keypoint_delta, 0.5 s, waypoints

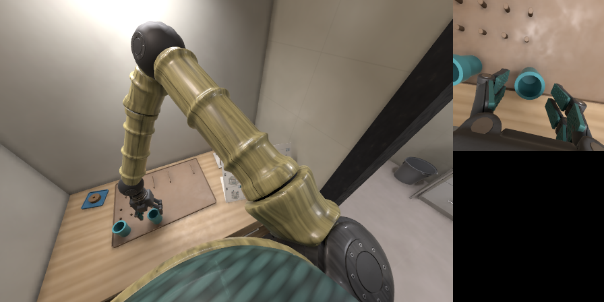R -371 729 338, 0 100 -1, 95 1 32, 78. Base. Head -36 43. Camera 829, 0 68 73, 100 0 0

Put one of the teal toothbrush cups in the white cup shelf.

R502525501502501503502499503 B500500500 E501500
